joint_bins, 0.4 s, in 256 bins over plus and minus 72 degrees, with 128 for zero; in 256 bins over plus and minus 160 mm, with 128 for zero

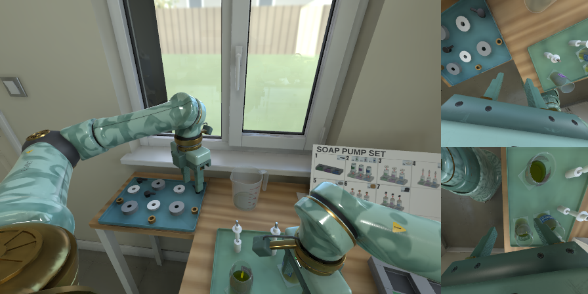R joints 104 0 -97 98 -117 99 -74, 384 73 156, 0 0 -100, 63 78 0, 78. L joints 83 81 -62 118 138 -128 82, 401 403 227, 0 0 -100, -1 -100 0, 46. Torso joints 282. Base. Head 43 28. Camera 155 63 565, 64 60 -48, 68 -73 0

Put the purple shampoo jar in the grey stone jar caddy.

128 128 128 128 128 128 128 181 128 128 128 128 128 128 128 106 128 138 117 151 128 128
